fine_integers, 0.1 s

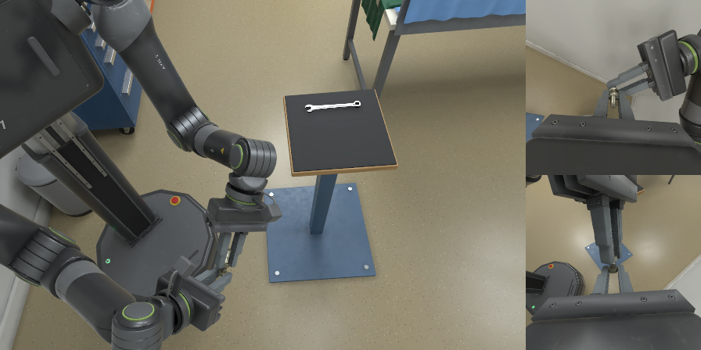R 548 31 157, -7 70 -71, 97 21 11, 16. L 540 58 178, 22 -69 -69, -45 -70 55, 16. Camera 751 -19 824, -38 35 -86, 74 67 -5
54751,3103,15719,-15359,-19832,-7467,1570,53967,5817,17757,23476,-4631,4941,1597

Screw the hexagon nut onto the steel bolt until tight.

54770,3132,15711,-15382,-19833,-7468,32,54010,5847,17771,22179,-10588,7162,0
